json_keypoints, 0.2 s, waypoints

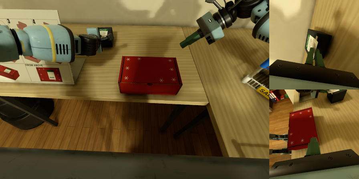R 631 -185 963, 1 69 -72, 100 0 1, 0. L 793 223 885, 91 7 -40, -40 -3 -92, 7. Base. Head 2 56. Camera 204 3 1242, 56 2 -83, 4 -100 0
{"right": {"points": [629.5, -268.1, 1049.5, 620.8, -184.8, 963.0, 640.8, -184.8, 963.3]}, "left": {"points": [683.4, 214.1, 932.7, 787.5, 222.3, 872.1, 798.4, 223.2, 897.1]}, "base": [0.0, 0.0, 0.000], "head": [0.039, 0.971]}

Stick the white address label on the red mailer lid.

{"right": {"points": [629.5, -268.1, 1049.5, 620.5, -184.8, 963.0, 641.0, -184.8, 963.3]}, "left": {"points": [683.4, 214.3, 932.7, 788.1, 222.5, 873.4, 797.8, 223.2, 895.7]}, "base": [0.1, 0.0, 0.000]}
